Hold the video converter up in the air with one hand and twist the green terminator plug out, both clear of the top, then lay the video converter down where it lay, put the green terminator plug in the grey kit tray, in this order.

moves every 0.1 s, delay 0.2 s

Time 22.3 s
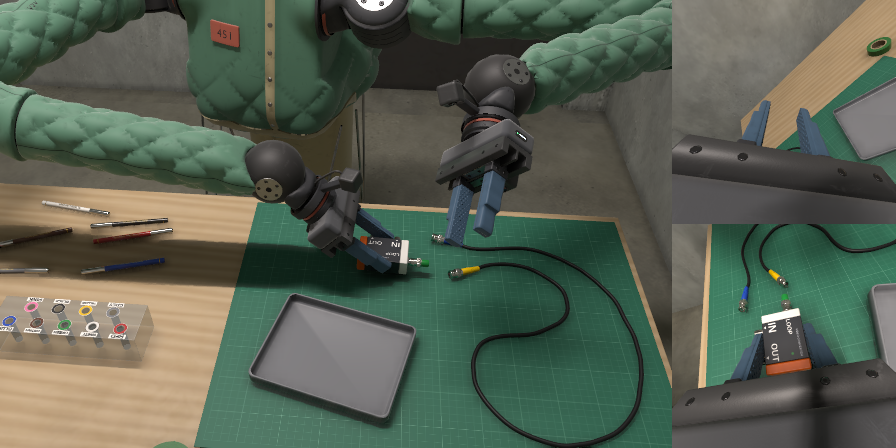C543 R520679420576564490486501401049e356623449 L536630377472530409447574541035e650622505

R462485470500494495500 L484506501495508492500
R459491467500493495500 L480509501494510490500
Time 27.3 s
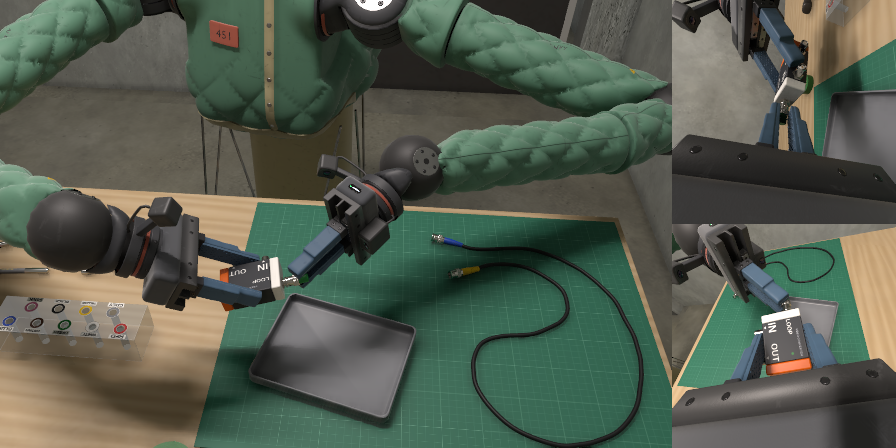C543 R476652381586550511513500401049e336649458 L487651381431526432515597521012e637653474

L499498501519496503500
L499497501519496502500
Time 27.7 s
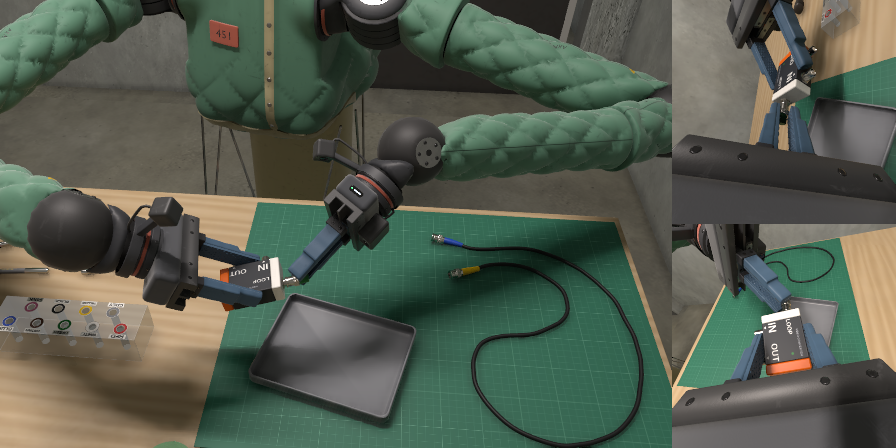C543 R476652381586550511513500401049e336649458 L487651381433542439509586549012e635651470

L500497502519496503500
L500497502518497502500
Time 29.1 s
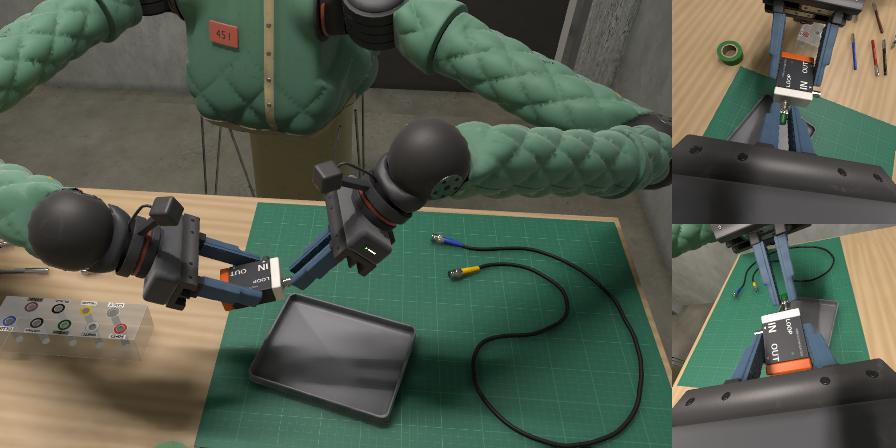C543 R476652381586550511513500401049e336648458 L488650381432573490489503599012e623654453

L503497502509498501500
L505497502506499500500
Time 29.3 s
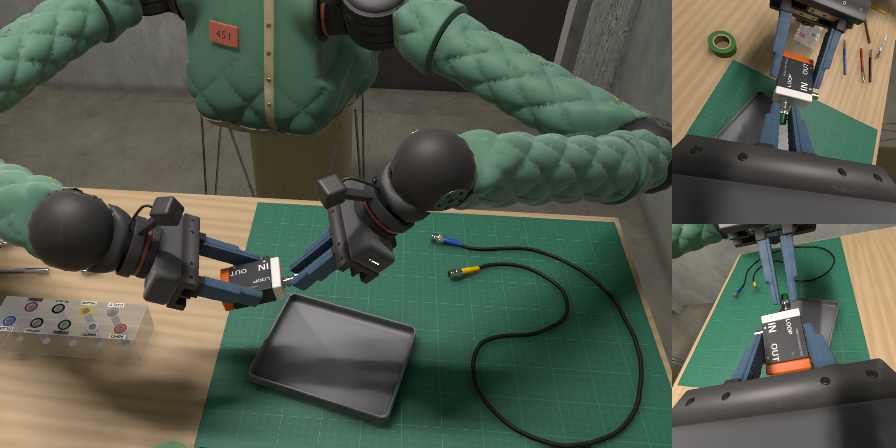C543 R476652381586550512513500401049e337648458 L488650381431573497487491599012e621655452

L506497502504500500500
L507497502
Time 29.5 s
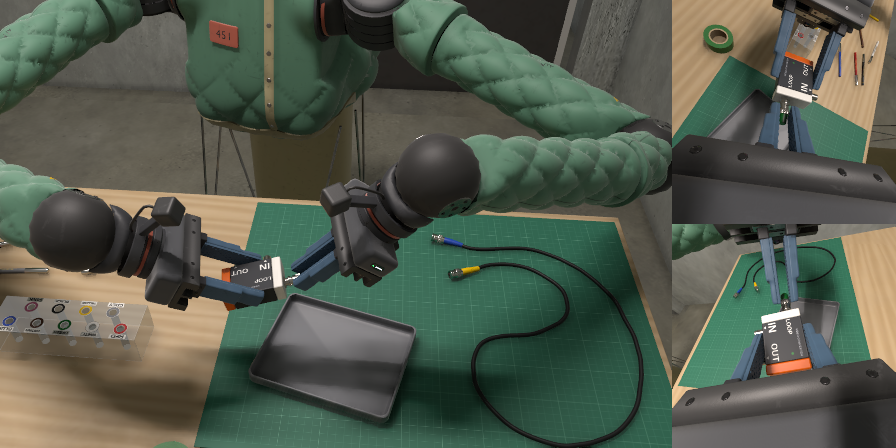C543 R477652382586550512514500401049e337648458 L488650381431572501486485598012e621655451

L508496502
L506496502
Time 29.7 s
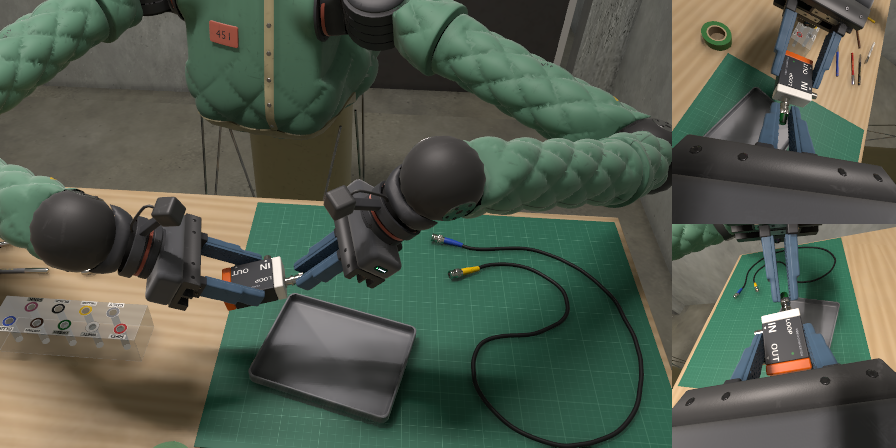C543 R476652381586550512514500401049e337649458 L490650381430572502486483597012e621655452

L504498501
hold
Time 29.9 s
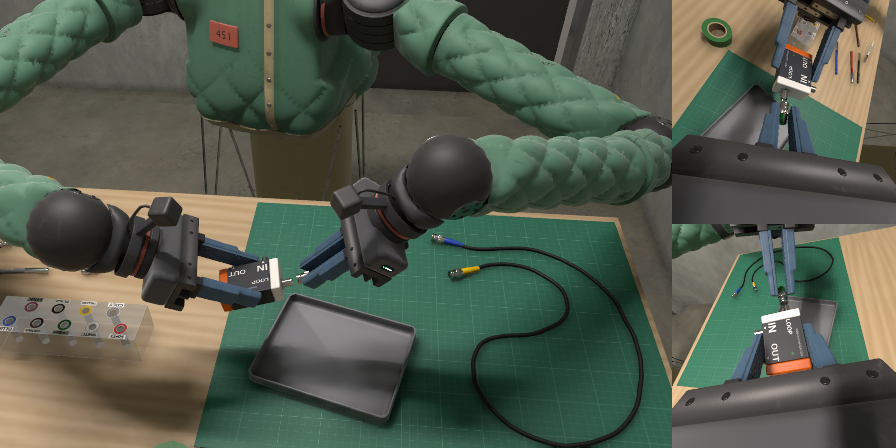C543 R476652381586550511513500401049e336648459 L491650381431572503486482597012e622654452

L500498501
hold
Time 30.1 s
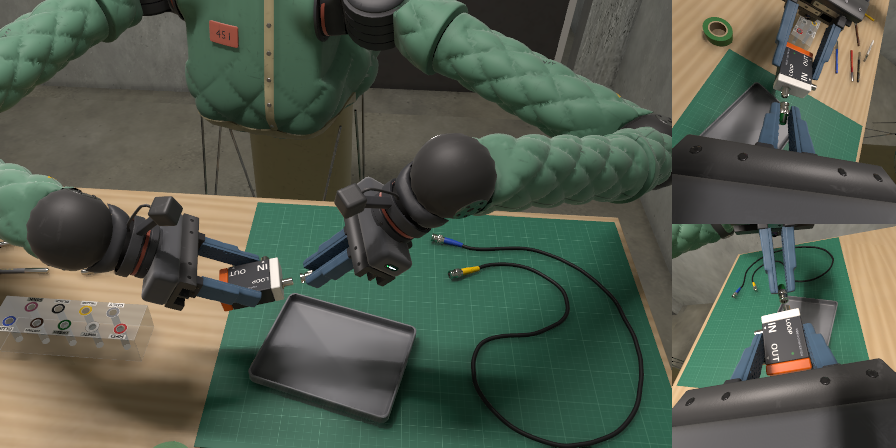C543 R476652381586550511513500401049e336648459 L492650381431572503486483597012e622654453

hold
R497507501 L509498500
R496516502 L518498499
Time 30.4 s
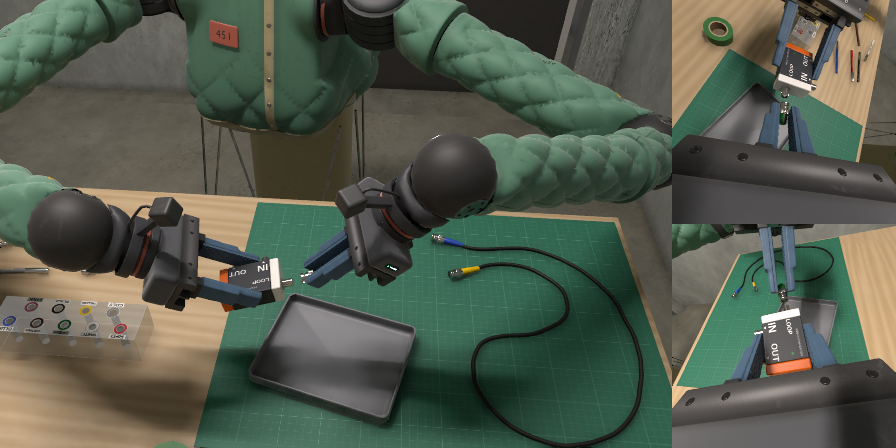C543 R476652381586550511513500401049e336648458 L492649381431572503486483597012e623654453

R503521509500502501500 L522499498
R513521517500503502500 L521499498
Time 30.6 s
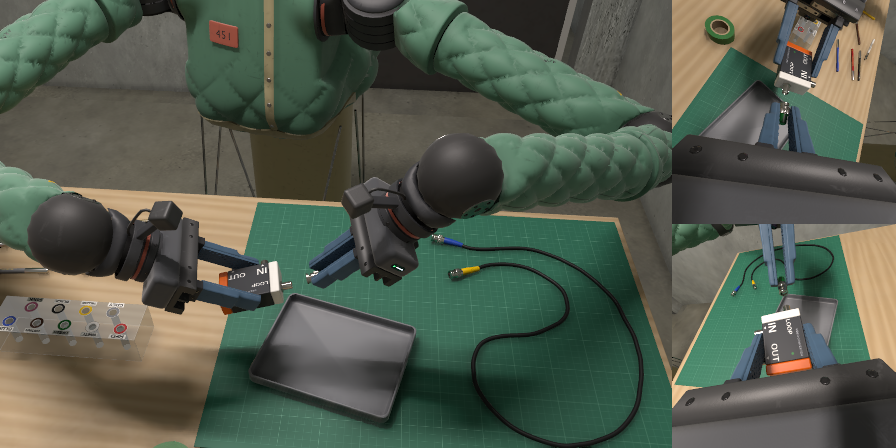C543 R475655381586550511513500401049e336649459 L495649381431572502486483597012e623654454

R524516525500504503500 L513498500
R533509530500505504500 L504498501
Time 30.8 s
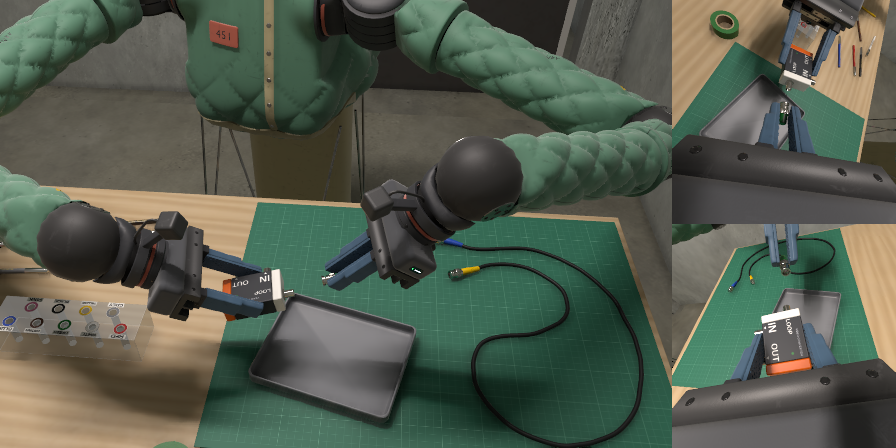C543 R477660383586551509511500401049e335651460 L500650380430572503486483597012e626653457

R536505532500506504500e510482492
R536504532500506504500e512479491
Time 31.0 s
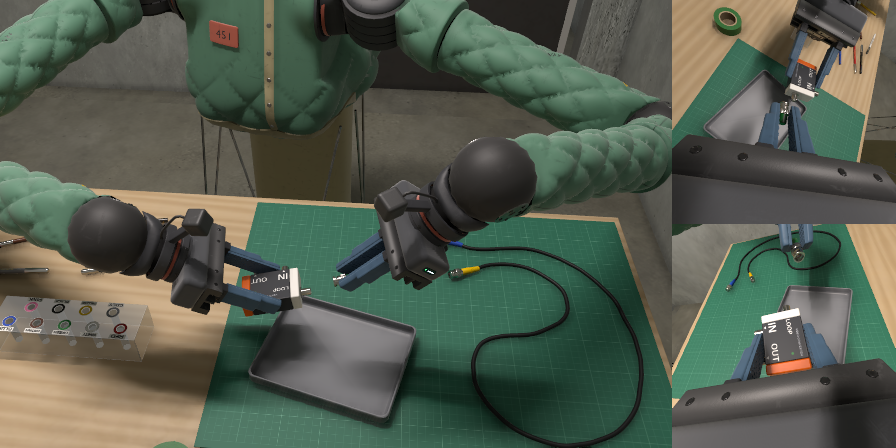C543 R483663389584553507507501400049e335651460 L502650380430572503486483597012e628652459

R536504533500506504500e517477489
R536505532500506504500e518475489
